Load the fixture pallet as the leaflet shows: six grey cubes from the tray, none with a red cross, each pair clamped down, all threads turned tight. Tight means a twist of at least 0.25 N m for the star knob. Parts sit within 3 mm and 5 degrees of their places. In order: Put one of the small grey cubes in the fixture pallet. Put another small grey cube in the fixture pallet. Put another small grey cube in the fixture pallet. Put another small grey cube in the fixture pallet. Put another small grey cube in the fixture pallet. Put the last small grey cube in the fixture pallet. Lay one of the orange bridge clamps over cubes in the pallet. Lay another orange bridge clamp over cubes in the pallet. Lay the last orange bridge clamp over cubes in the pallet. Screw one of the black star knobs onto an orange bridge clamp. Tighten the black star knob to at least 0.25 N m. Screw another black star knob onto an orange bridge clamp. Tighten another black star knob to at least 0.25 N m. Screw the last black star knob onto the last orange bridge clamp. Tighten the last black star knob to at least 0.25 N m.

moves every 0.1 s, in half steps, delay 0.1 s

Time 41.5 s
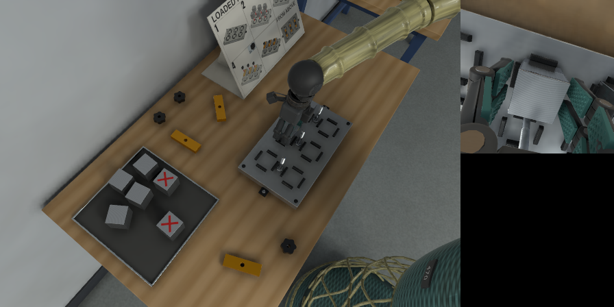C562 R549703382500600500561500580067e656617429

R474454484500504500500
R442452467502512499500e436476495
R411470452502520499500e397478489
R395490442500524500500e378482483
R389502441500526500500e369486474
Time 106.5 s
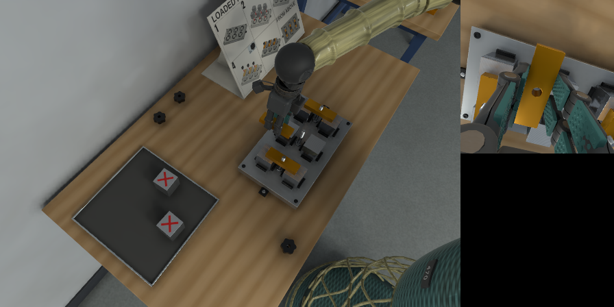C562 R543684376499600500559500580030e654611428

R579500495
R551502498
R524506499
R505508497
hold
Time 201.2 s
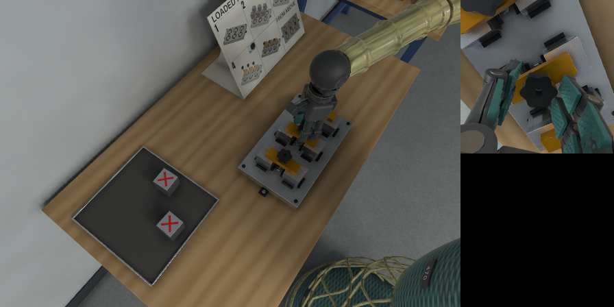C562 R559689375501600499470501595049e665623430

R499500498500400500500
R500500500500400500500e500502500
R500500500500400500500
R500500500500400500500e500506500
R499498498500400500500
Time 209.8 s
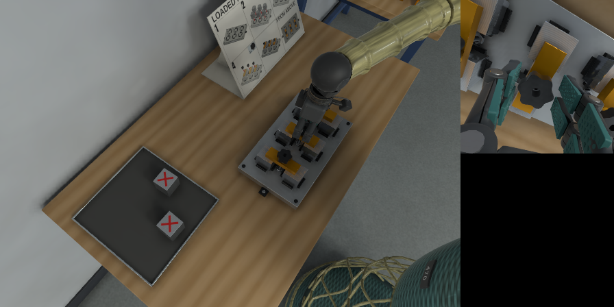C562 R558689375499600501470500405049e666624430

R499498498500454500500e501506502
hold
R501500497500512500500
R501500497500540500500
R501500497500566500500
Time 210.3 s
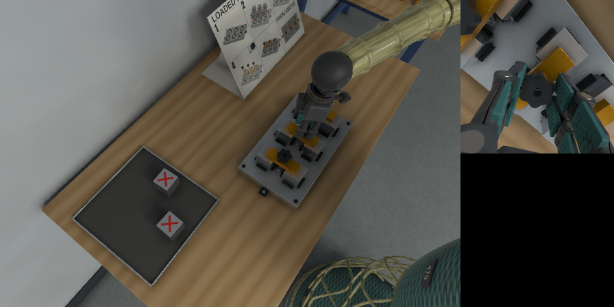C562 R558689375499600501477501403037e666624430

R501500497500588500500e497498499
R501500497500600500500
R501500497500602500500e498502501
R501500497500602500500
R501500497500604500500e495498498
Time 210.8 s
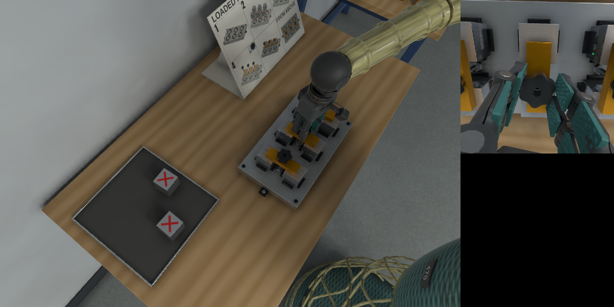C562 R558689375500600501410500456037e665623430

R501500497500602500500
R501500497500602500500e497502499
R501500497500604500500
R501500497500604500500e497500499
R501500497502602499500
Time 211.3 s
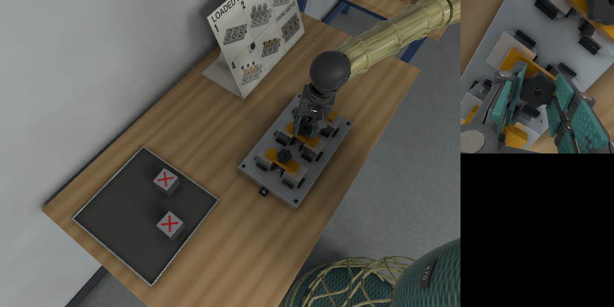C562 R559689375501600501412501547037e665623430

R501500497500602500500e500502500
R501500497500602500500
R501500497500602500500e500504500
R501500497500602500500
R501500497500602500500
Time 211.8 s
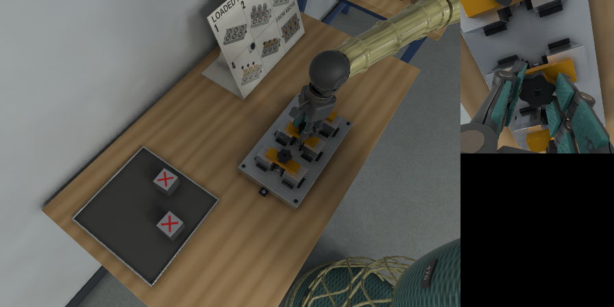C562 R559689375501600499487501599037e665623430

R501500497500602500500e502500499
R501500497500602500500
R501500497500602500500e502502499
R501500497500602500500
R501500497500602500500e502500499
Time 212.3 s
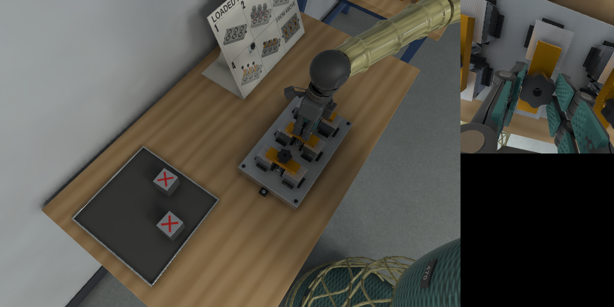C562 R559689375500600499573501568037e666622429

R499500498500602500500
R499500498500602500500e503504501
R499500498500602500500
R499500498500602500500
R500500500500600500500e499498498
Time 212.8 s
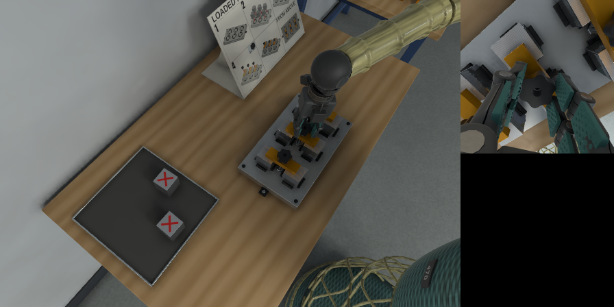C562 R559689375499600499598501480037e666622429

R502500499500588500500
R502500499500550500500
R502500499500516500500
hold
hold
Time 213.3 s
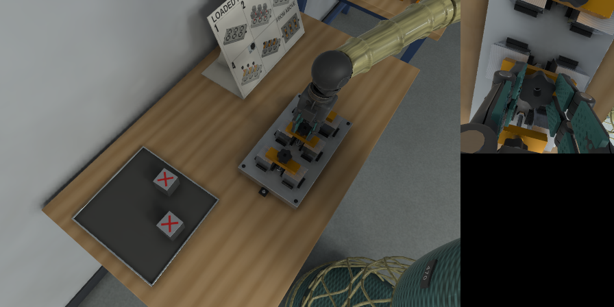C562 R559689375498600499581501442037e666622429

R499500498500498500513
R499500498500490500500
R500500500500456500500e497504499
R502500499500418500500
R502500499500402500500e497506499
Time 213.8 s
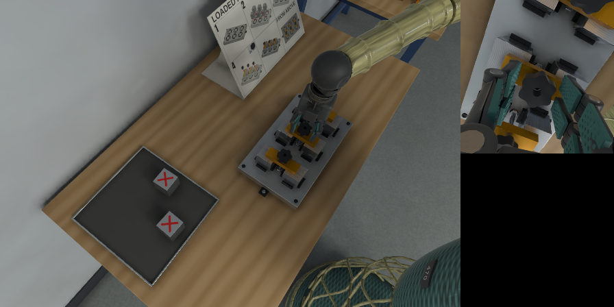C562 R559690375499600499596501471050e666622429

R499498498500400500500
R499500498500400500500e496506500
R499500498500400500500
R500500500500400500500e495500498
R500498500500400500500
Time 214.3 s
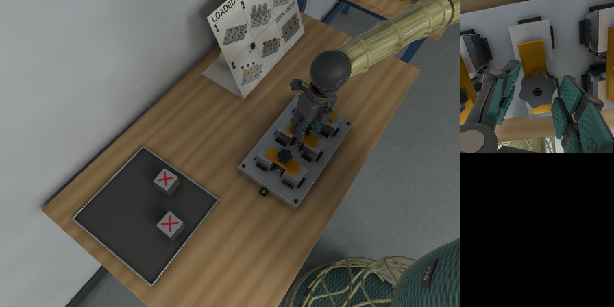C562 R559690375500600498580501560050e666622429

R499498498500398500500e496502500
R499498498500400500500
R499500498500400500500e496504500
R499500498500400500500
R502500499500400500500e498506501
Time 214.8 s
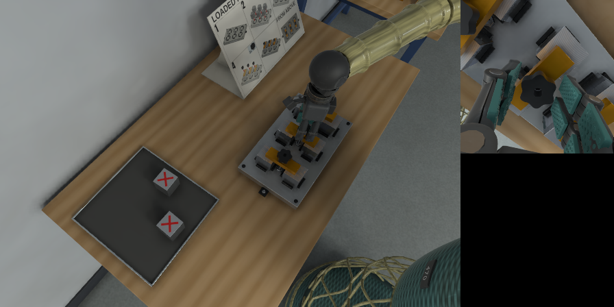C562 R559690375501600499498501600050e665623429

R502498499500400500500
R499500498500400500500e498502501
R499500498500400500500
R499500498500398500500e500500500
R499498498500400500500
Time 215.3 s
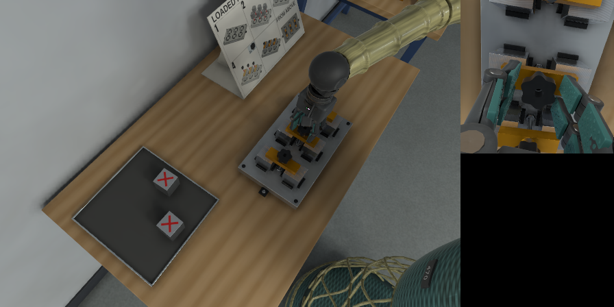C562 R559690375501600500417501556050e665623430

R500500500500400500500e500504500
R500498500500400500500
R500500500500398500500e505504502
R499500498500400500500
R499500498500400500500e505504502
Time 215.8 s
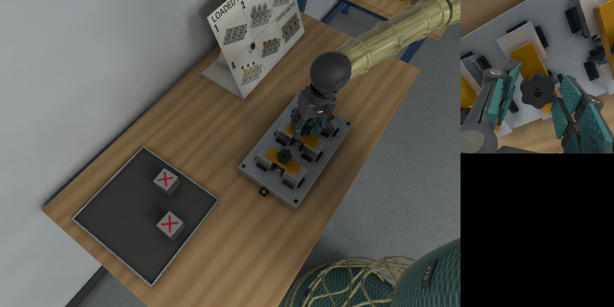C562 R559690375501600501406501466050e665623430

R499500498500400500500
R499500498500400500500e505506502
R499498498500400500500
R500500500500410500500
R500500500500426500475e504502500
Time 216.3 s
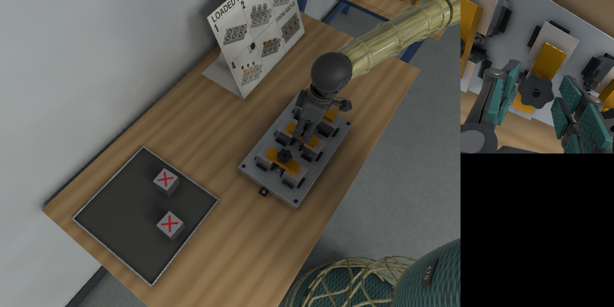C562 R559690375499600501470501405050e665624430

R501498497500454500500
hold
R500500500500514500500
R499500498500540500500
R499500498500566500500e501502502
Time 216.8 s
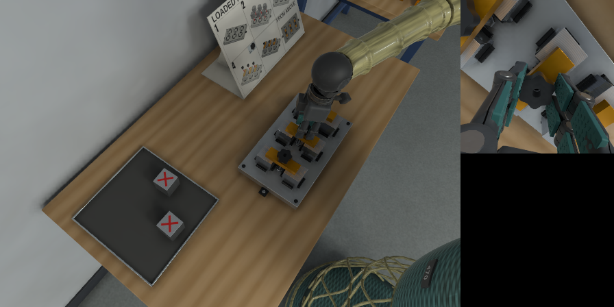C562 R559690375499600501476501403036e666624430

R499500498500588500500
R499500498500598500500e498502501
R499500498500600500500
R500500500500600500500
R502500499500600500500e500498500
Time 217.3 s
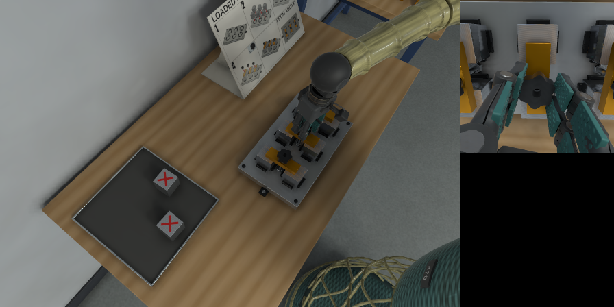C562 R559690375500600501410501457036e665623430

R502500499500600500500
R502500499500602500500e497502499
R502500499500602500500
R502500499500602500500e503502501
R502500499502600499500
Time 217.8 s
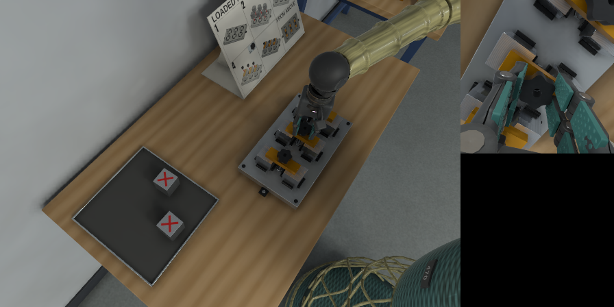C562 R558690375501600500413501548035e665623430

R502500499502600499500e500498500
R502500499500600500500
R502500499500600500500e502502499
R502500499500600500500
R502500499500602500500e502500499
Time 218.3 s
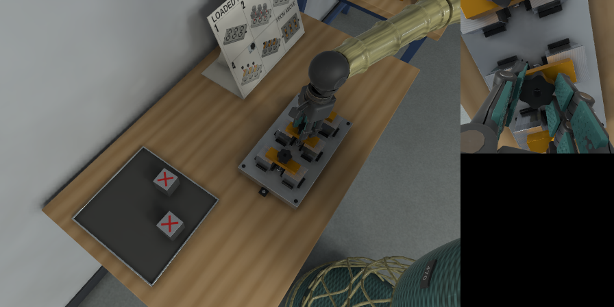C562 R558690375501600499488501599035e665623430

R502500499500602500500
R501500497500600500500e503506501
R501500497500600500500
R501500497500602500500
R501500497500602500500e502502499
